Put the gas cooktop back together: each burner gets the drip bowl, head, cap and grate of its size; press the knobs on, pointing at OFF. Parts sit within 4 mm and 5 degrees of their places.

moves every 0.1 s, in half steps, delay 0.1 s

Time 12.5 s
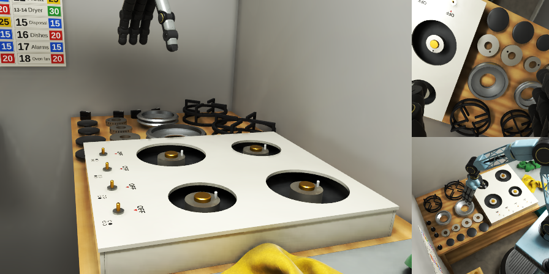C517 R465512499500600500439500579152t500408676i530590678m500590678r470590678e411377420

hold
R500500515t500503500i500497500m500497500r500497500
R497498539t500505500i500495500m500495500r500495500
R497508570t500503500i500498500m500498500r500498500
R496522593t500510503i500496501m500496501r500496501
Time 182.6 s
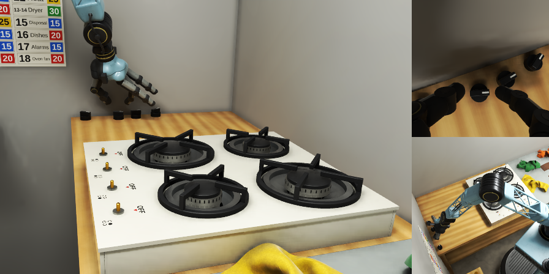C517 R426570585509587549600494492044t500465676i530624657m500532678r470625657e398417484

Re507500498
hold
hold
hold
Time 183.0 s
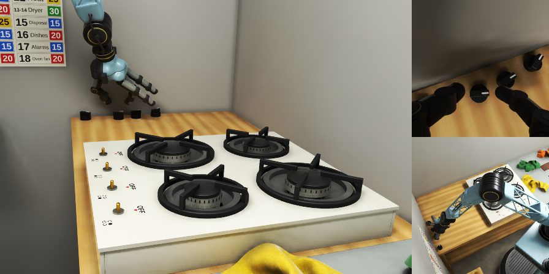C517 R426570585509586550599494492044t500465676i530624657m500532678r470625657e399417484

hold
R503520497
R504538495
R506546495499502502500
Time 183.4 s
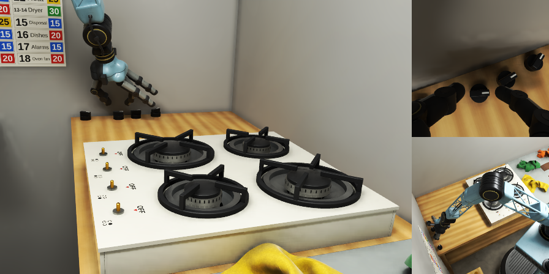C517 R427573584509586549599494492044t500465676i530624657m500532678r470625657e404419484

R502536499t500502500m500498500
R498522499t500505500m500495500
R500512500t500505500m500495500
R500504500t500505500m500495500
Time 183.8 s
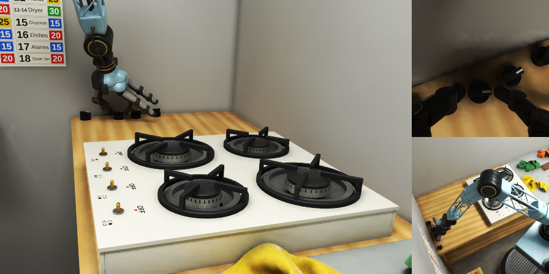C517 R427579584509587549599495491037t500468676i530624657m500529678r470625657e411423485

Rt500505500m500495500
Rt500502500m500499500
Rt500505498i500498501m500492497r500498502
Rt500510496i500493506m500484494r500494505
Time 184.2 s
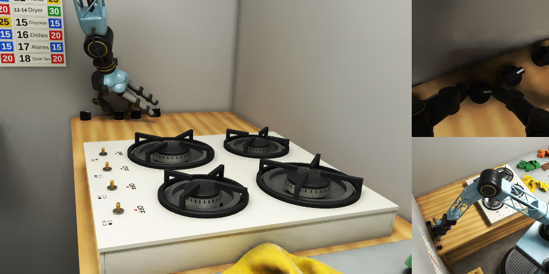C517 R427579584509587549599495491033t500471676i530624658m500527678r470624657e411424484

Rt500514495i500492506m500478492r500493506
Ri500492506r500492506
Rt500514496i500492506r500492506
Ri500492505m500479493r500492506
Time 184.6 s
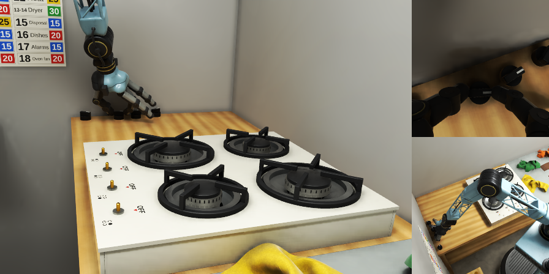C517 R427579584509587549599495491030t500472675i530614665m500525677r470615664e411424484

Ri500492505r500492505
R501498498500498500500i500492505r500492505
R503486490500496500500i500492505r500492505
R506476479500494500500i500492505r500492505
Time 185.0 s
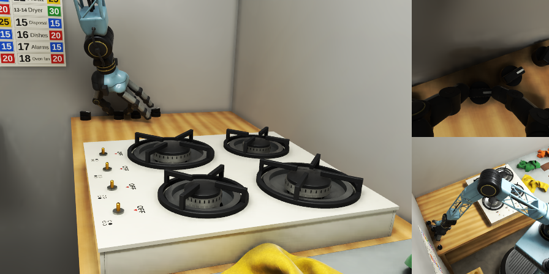C517 R427578584508587549600495492030t500472675i530604672m500526677r470605671e412423484

R510476459500486500500i500491504r500492504
R510484443500478500500r500493503
R512488435499474502500i500496502r500494502
R511496432499472502500
